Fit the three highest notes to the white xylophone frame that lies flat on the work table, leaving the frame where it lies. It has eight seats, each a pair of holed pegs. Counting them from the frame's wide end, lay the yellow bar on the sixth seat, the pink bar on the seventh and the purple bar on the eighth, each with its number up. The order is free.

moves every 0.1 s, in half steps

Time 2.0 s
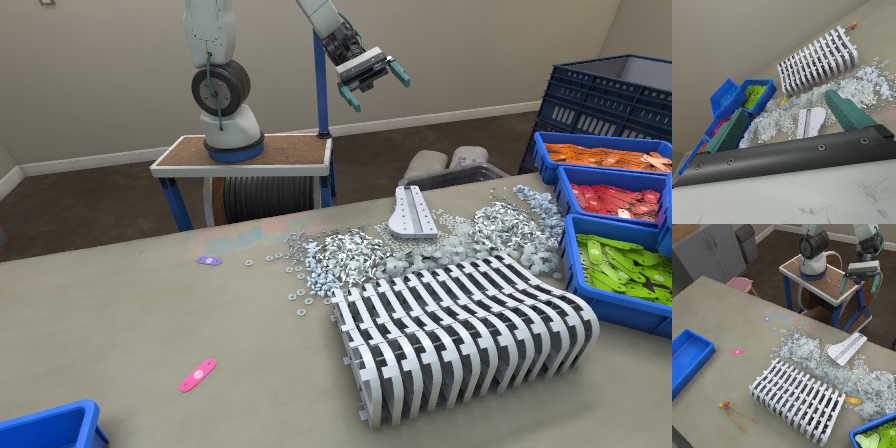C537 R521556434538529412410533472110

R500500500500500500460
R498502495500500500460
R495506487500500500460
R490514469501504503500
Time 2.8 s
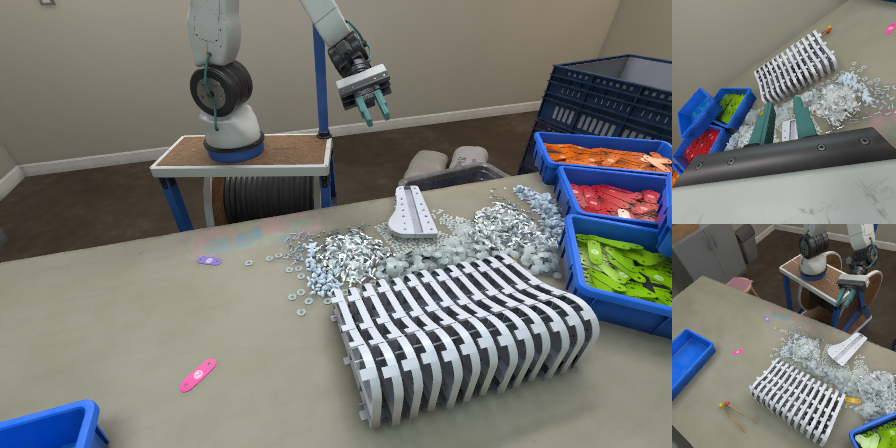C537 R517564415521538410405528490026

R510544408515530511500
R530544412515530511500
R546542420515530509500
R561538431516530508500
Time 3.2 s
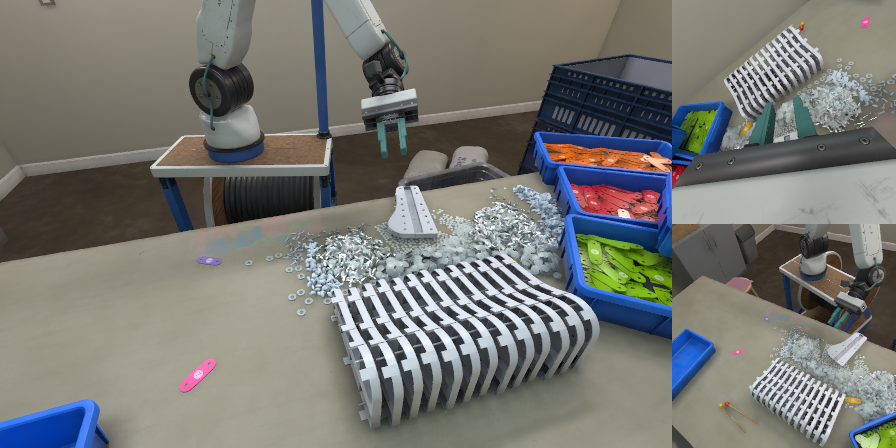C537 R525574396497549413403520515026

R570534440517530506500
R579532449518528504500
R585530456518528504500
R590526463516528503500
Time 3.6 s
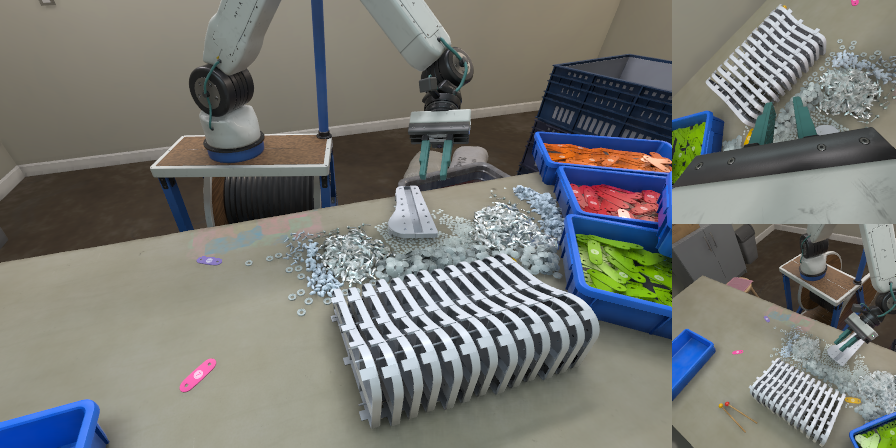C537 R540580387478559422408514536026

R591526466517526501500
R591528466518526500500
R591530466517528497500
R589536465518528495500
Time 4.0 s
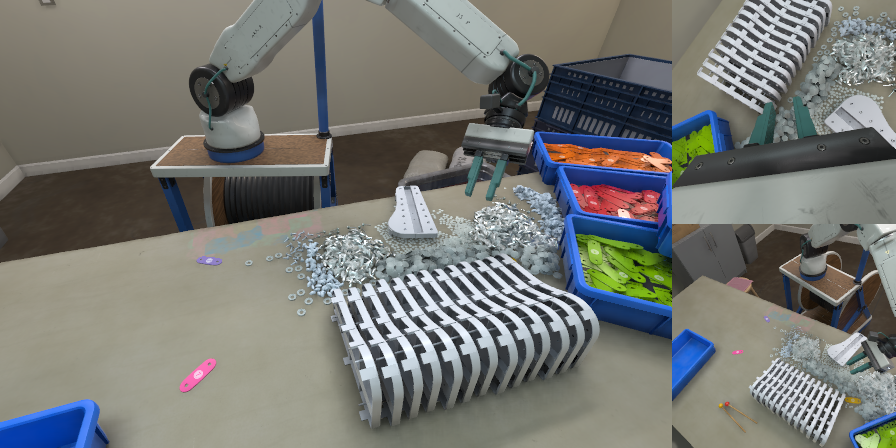C537 R561586379463568437418507556026

R587542466516526494500
R575550467514524493500
R561556469514522493500
R542560471511520494500
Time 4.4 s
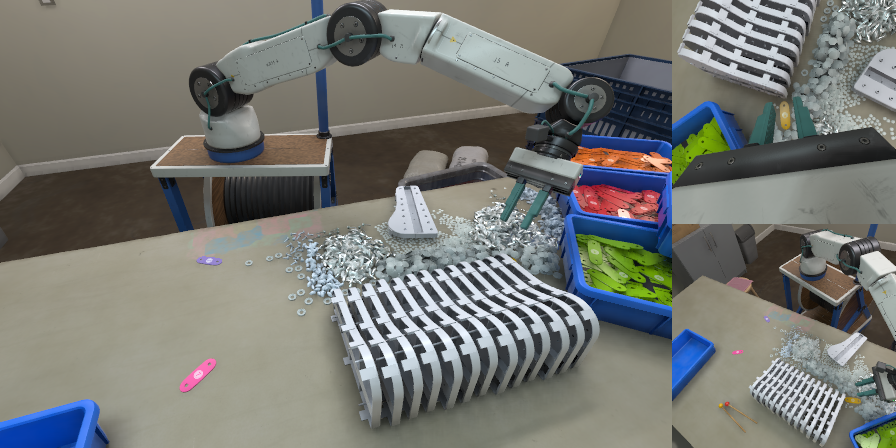C537 R578599372454577456432501573026

R524564478507516494500
R509556482504510495500
R501538487
R501522494501502498500
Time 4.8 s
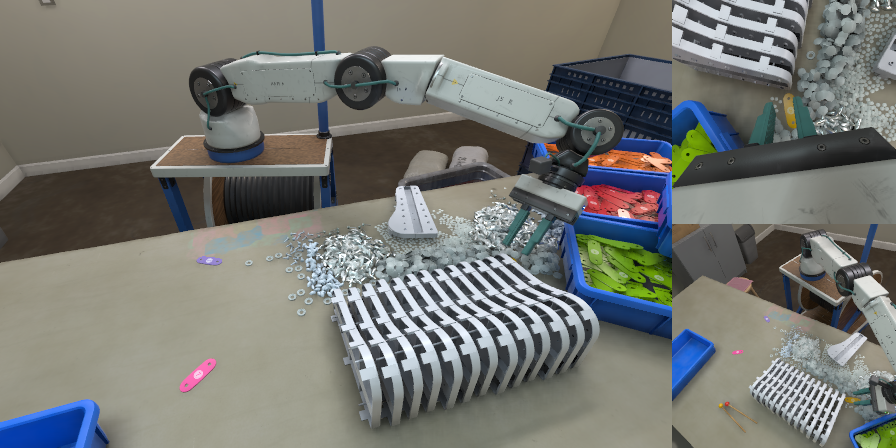C537 R580610369453580462437500577026

hold
hold
hold
hold
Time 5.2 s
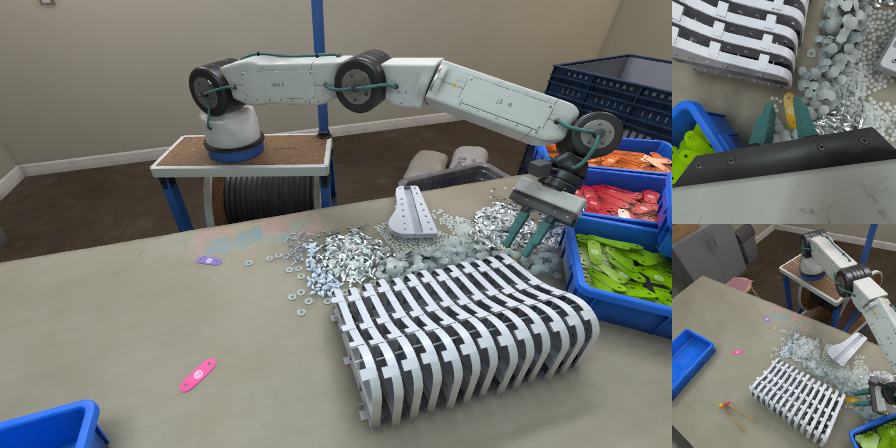C537 R580611368453580462437500578026

R495506497
R486514493
R478522490
R474530490
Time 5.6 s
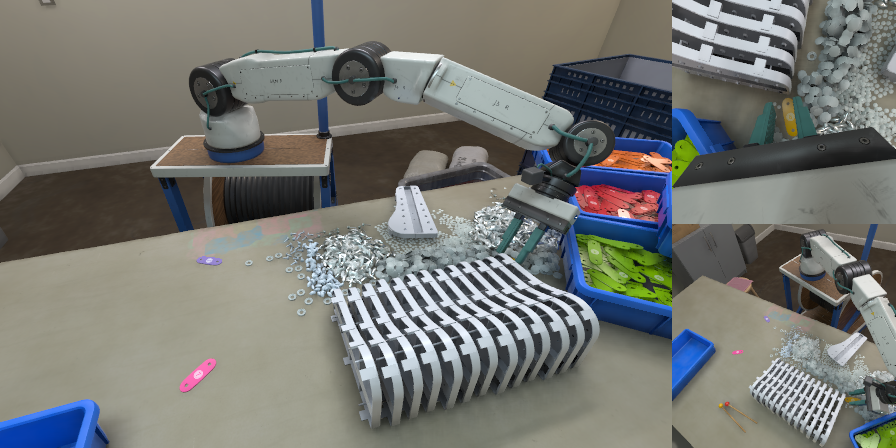C537 R576615367453580462437500578026

R478532490
R487530494
R495522497
R498512499
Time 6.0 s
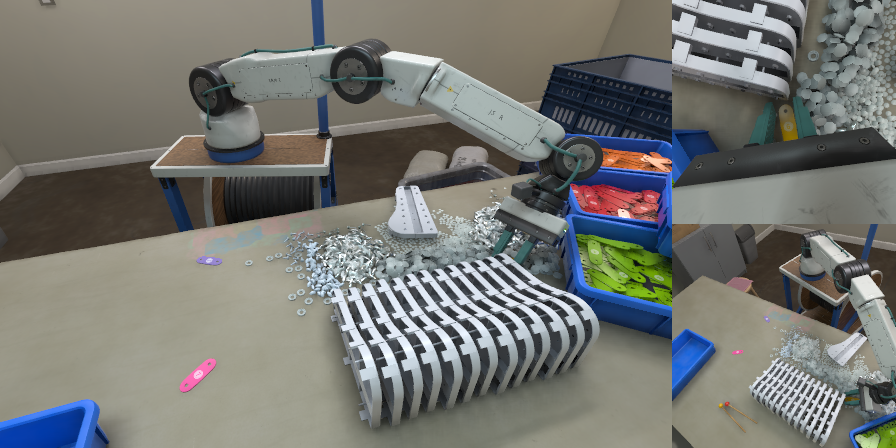C537 R574620365453580462437500578026

R500506500
hold
R500500500500500500474
R500500500
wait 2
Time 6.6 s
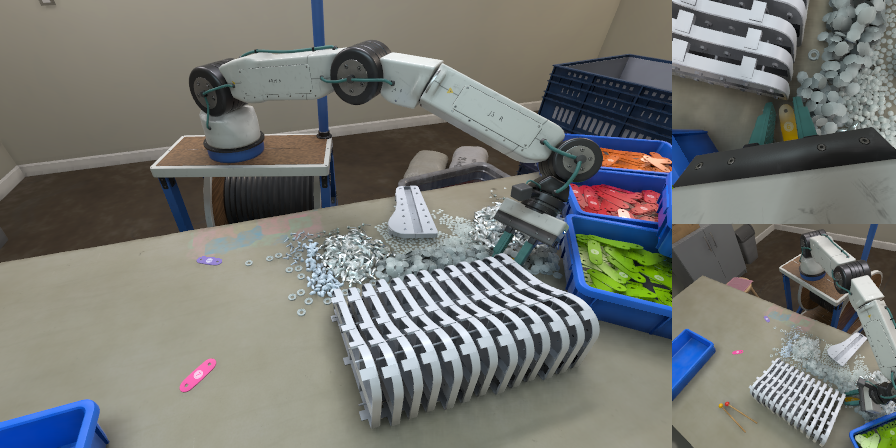C537 R574621365453580462437500578026

hold
hold
hold
hold
hold
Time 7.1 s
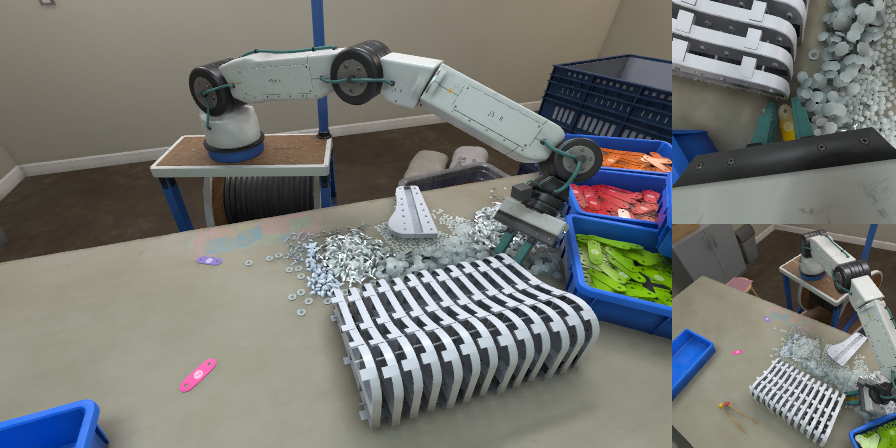C537 R574621365453580462437500578022

hold
R500490500
R499478502498500499500
R503460504499492497500
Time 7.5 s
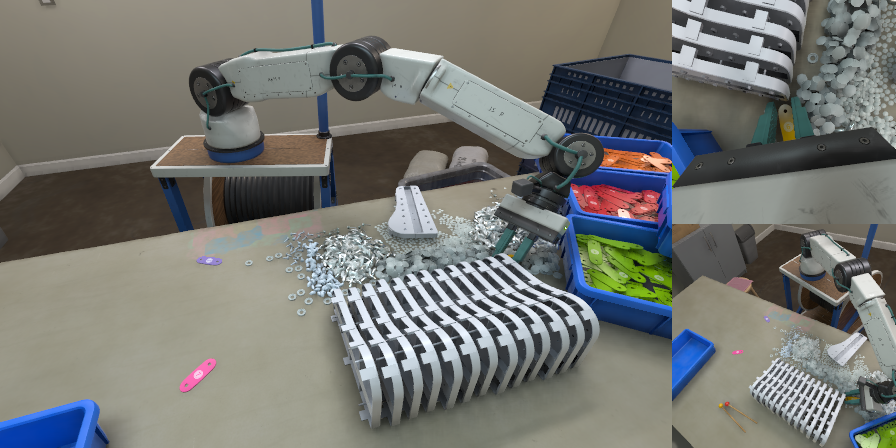C537 R574619366453580462437500578022

R508448506499482497500
R510450507501474498500
R510460507502468501500
R506468511501464503500
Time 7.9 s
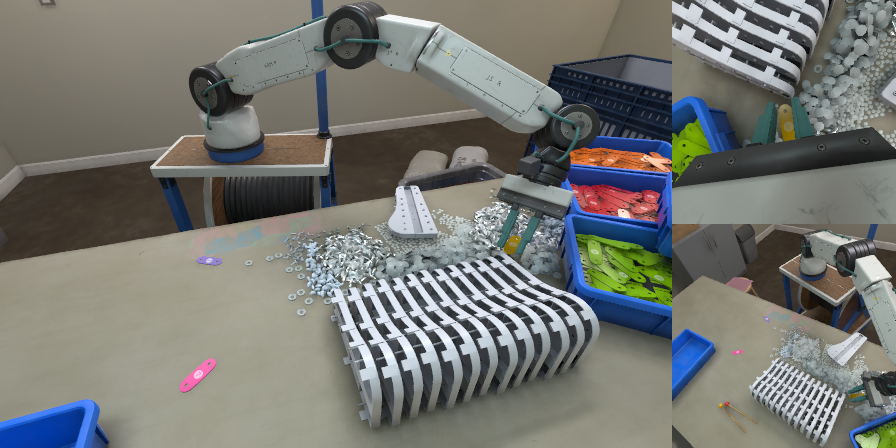C537 R576608367463580453422500562022

R501474521503462504500
R494478526503462504500
R491484529505464504500
R488490530504464506500
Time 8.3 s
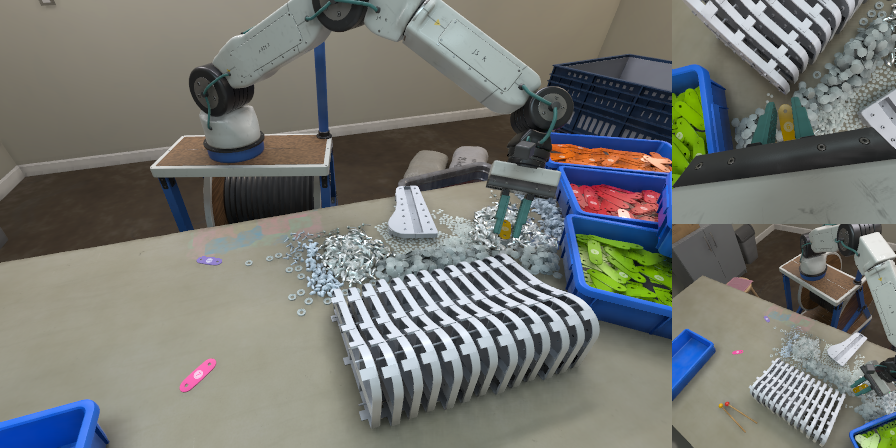C537 R575604373475581446407496537022

R486492529504464506500
R486494531505464504500
R486494531505464504500
R485496533505464504500
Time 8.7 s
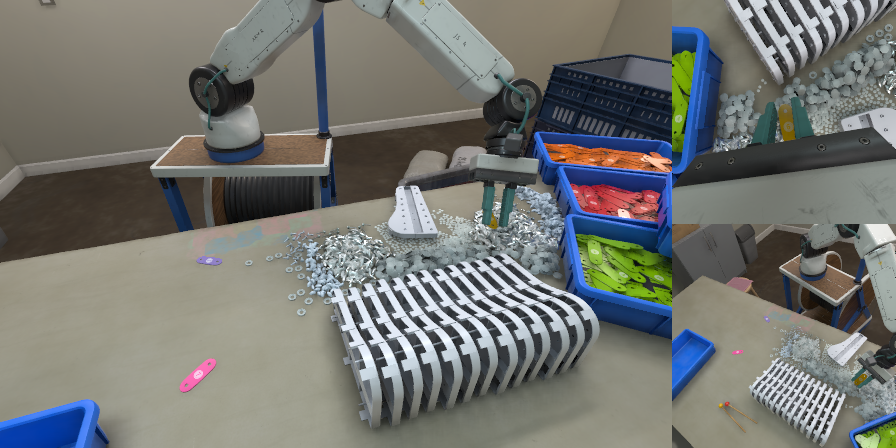C537 R572603380488581443401492510022

R485496533505464504500
R486498531505464504500
R484498530503464504500
R483498532504464502500
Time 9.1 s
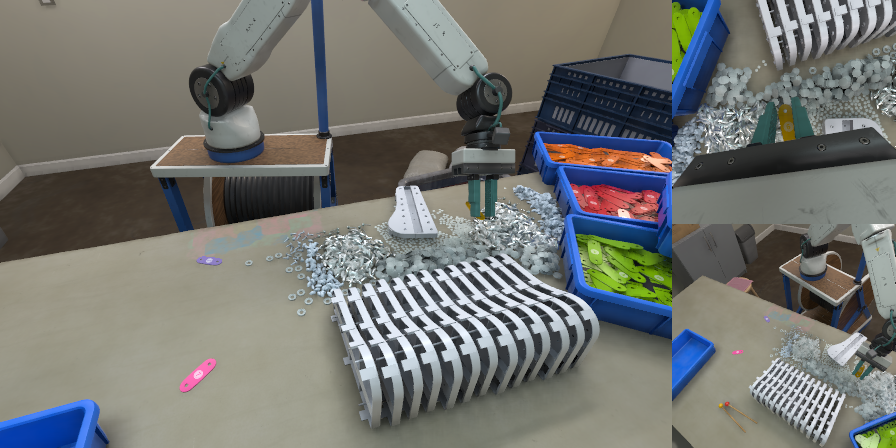C537 R568602387501583444402489482022

R482498534504464502500
R483498532504464502500
R482500534504462502500
R482500534502462501500
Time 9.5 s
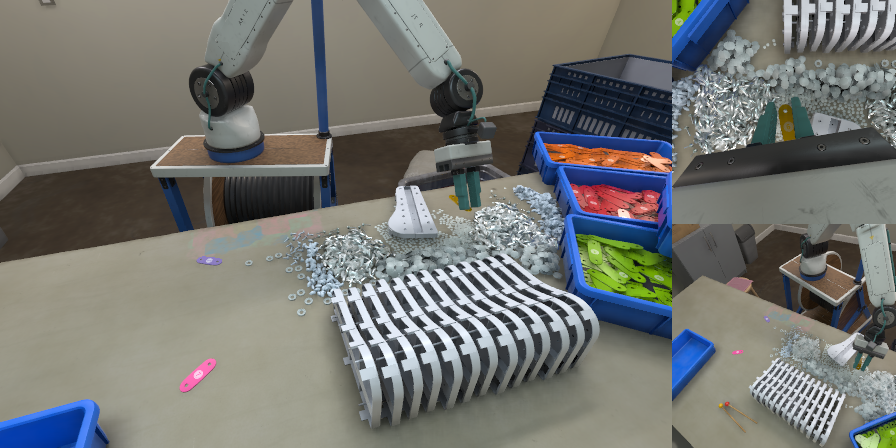C537 R565602393514584447410488458022

R482500534503464499500
R481500535503464499500
R481500535503462499500
R481500535503462499500
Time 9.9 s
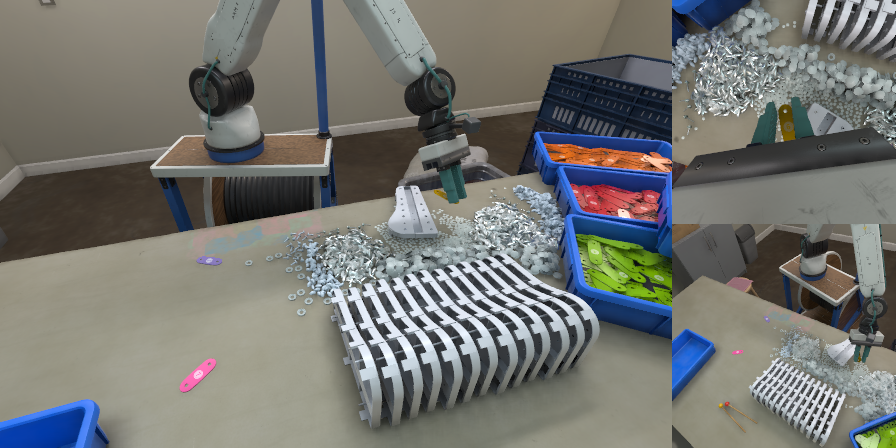C537 R560602402530584456428490431022

R479502535504464497500
R479502536502464496500
R478502538502464496500
R479502539503464495500
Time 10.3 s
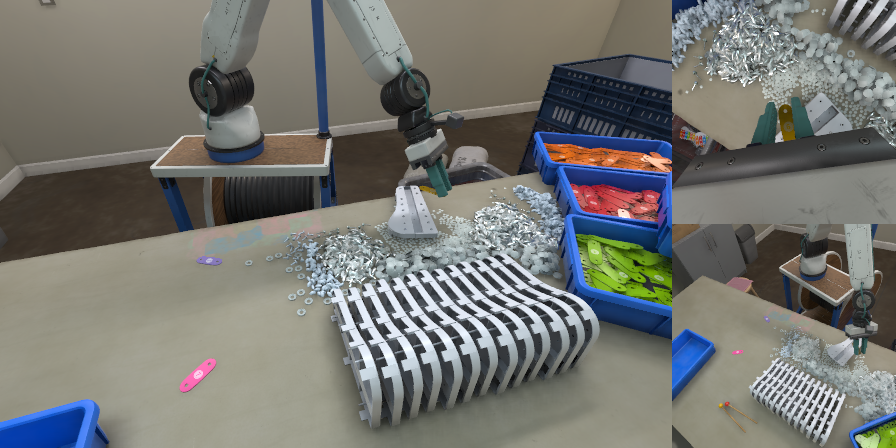C537 R556602410543584467450493414022

R479506539503464495500
R478508538503464495500
R478510538502464492500
R477510540502464492500
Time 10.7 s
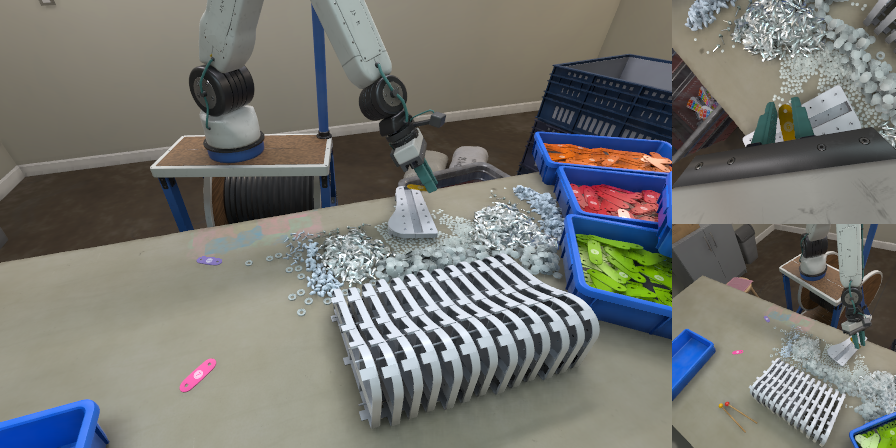C537 R551604418555582482475496403022

R478512538503464493500
R479520535505468494500
R482526529504474495500
R488524521504484497500
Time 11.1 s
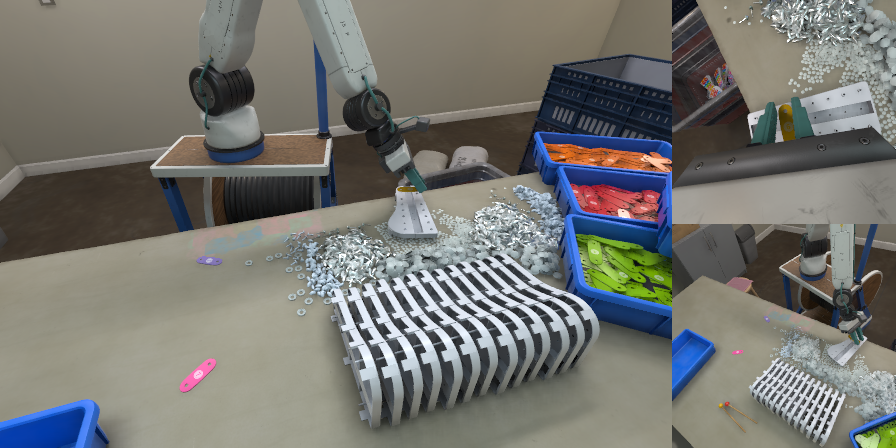C537 R547608425560580497497499400022

R492522512503492499500
R496514505
hold
hold
hold
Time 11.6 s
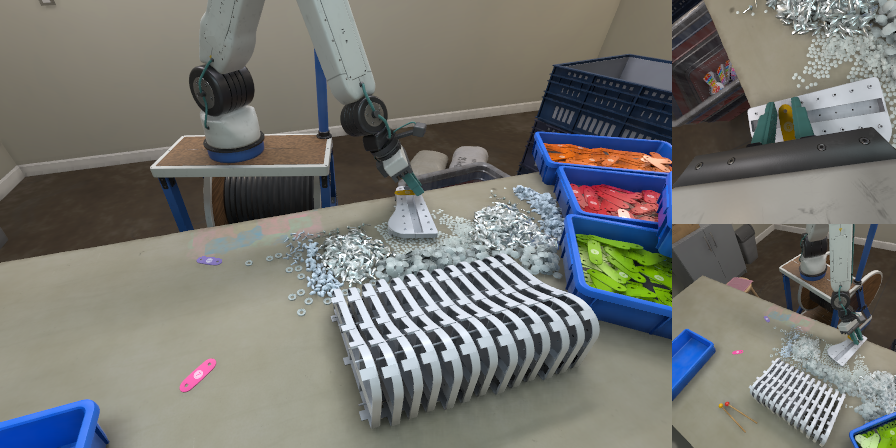C537 R546611426561579499499500400022

R504502500
R509506500499502502500
R509512500
R509516500500502500500
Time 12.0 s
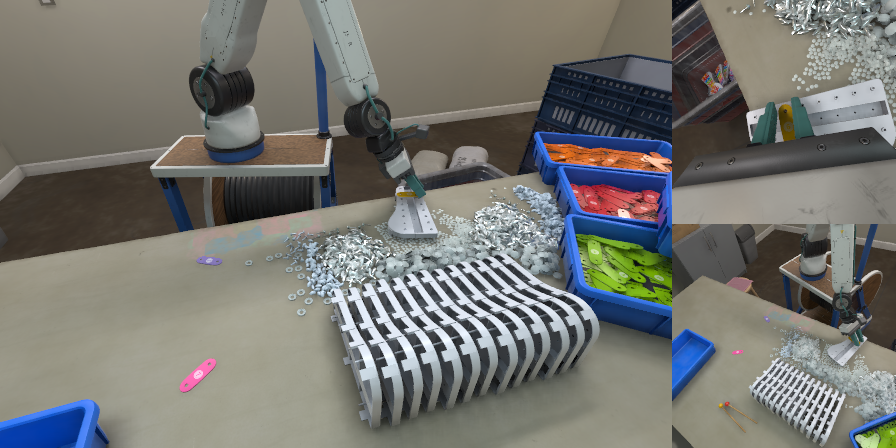C537 R548613426560580498498500400022

R506514501
R502508501
R500504500
hold
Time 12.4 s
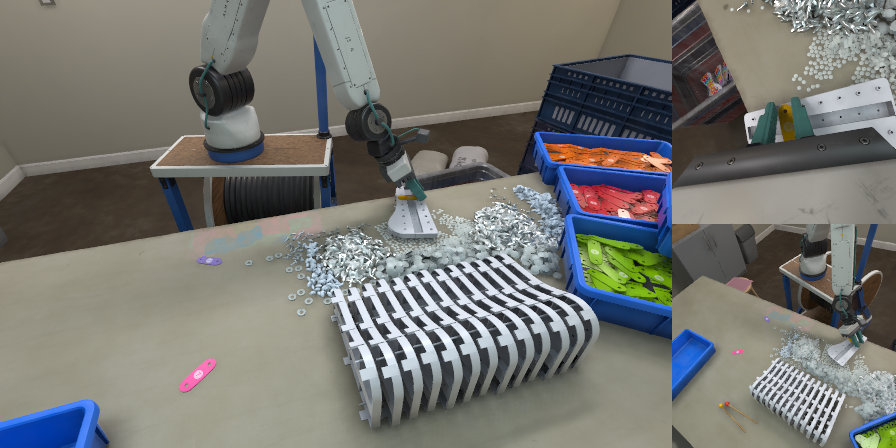C537 R548614426560580498497500400022

hold
hold
R500500500500500500510
R500500500500500500505
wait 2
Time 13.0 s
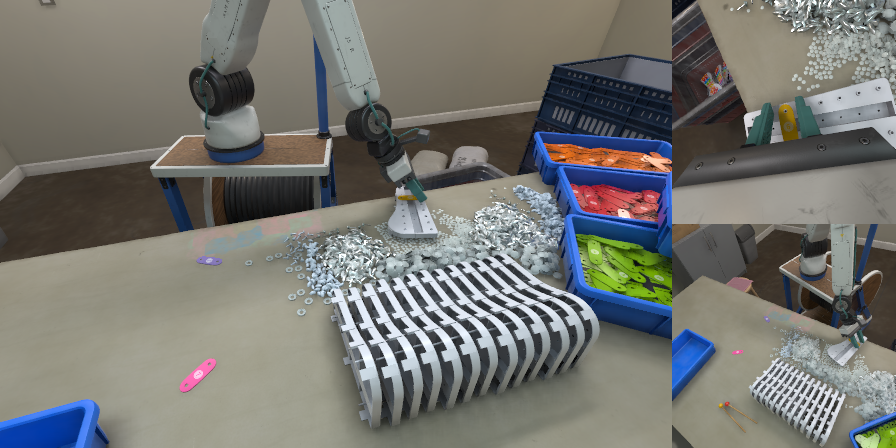C537 R548615426560580498497500400032

hold
hold
hold
hold
R500488500
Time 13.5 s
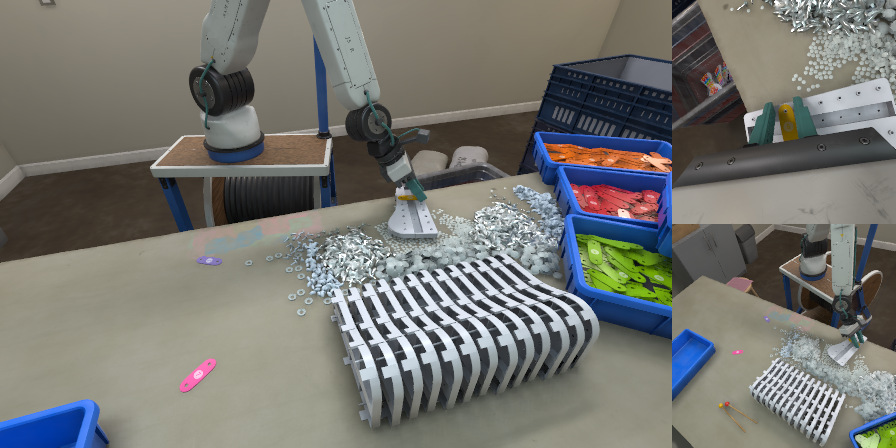C537 R548615426560580498497500400027

R496476498
R482464491
R462458482500502500500
R435464469500504500500
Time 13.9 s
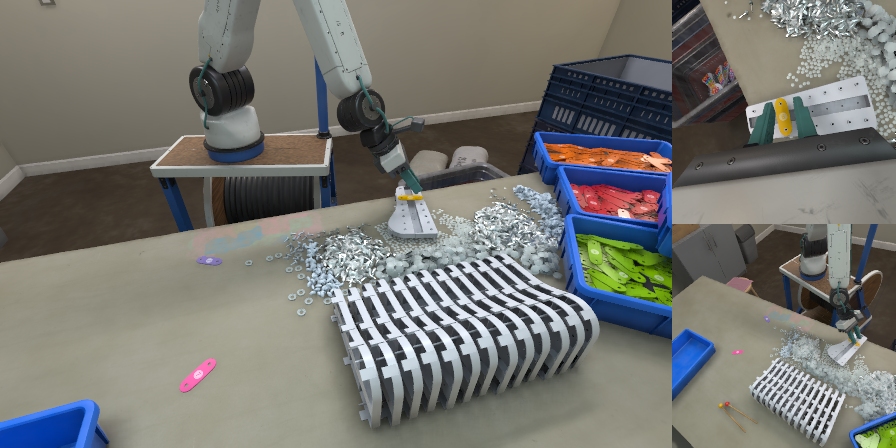C537 R544607424560580498497500400027

R416478458
R405490453500504500500
R403498452500504500509
R405500449500504500500
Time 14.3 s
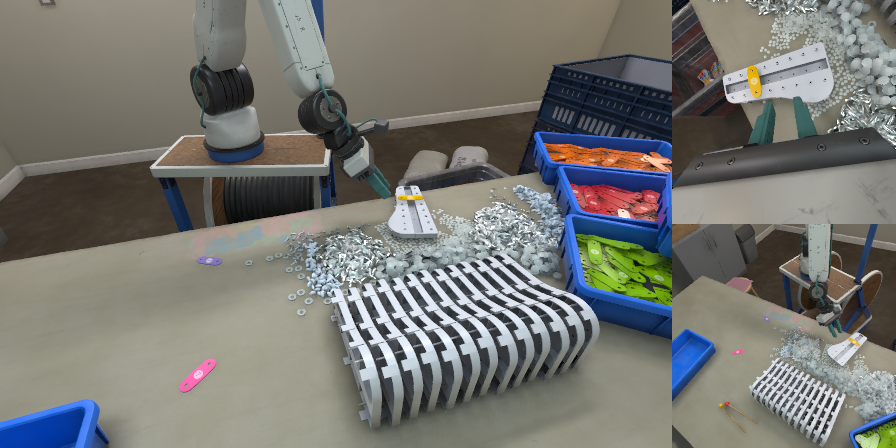C537 R521604413561579496493500400027

R406502445502504501500
R409500444501504503500
R413500441499504502500
R414500439500506500500
